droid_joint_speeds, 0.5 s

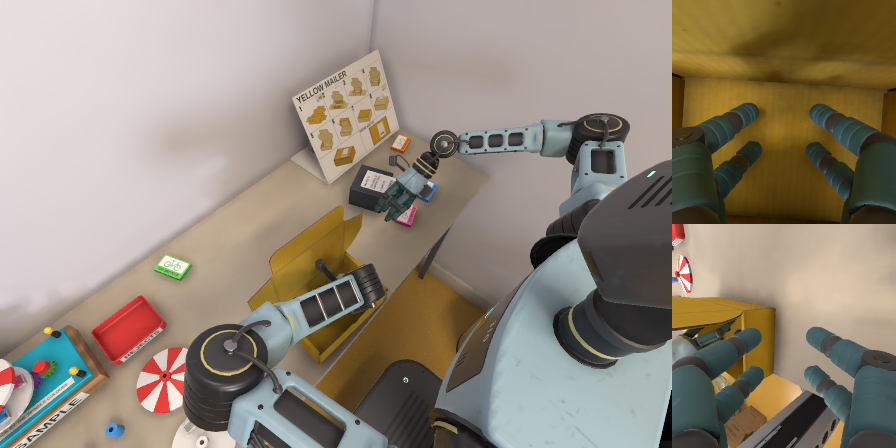R joints 102 82 -118 112 -55 49 -76, 438 -238 914, 16 65 -74, 0 -75 -66, 34, tips 18 -25 131, 19 25 131, -19 25 131, -19 -25 131. L joints 93 18 -119 115 -127 69 19, 418 21 825, 42 -1 -91, -2 -100 0, 39, tips 18 28 131, 19 -28 131, -19 -27 132, -19 27 131. Torso joints 676. Base. Camera 192 277 1595, 38 -46 -80, -75 -66 3

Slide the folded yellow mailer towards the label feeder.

[0.00, 0.00, 0.00, 0.00, 0.00, 0.00, -0.01, 0.69, 0.000, 0.000, 0.000, 0.000, 0.000, 0.000, 0.000, 0.000, 0.000, 0.000, 0.000, 0.000, -0.02, 0.03, -0.03, 0.25, -0.10, 0.13, 0.20, 0.65, 0.000, 0.000, 0.000, 0.000, 0.000, 0.000, 0.000, 0.000, 0.000, 0.000, 0.000, 0.000, 0.000, 0.071, -0.014, 0.000]
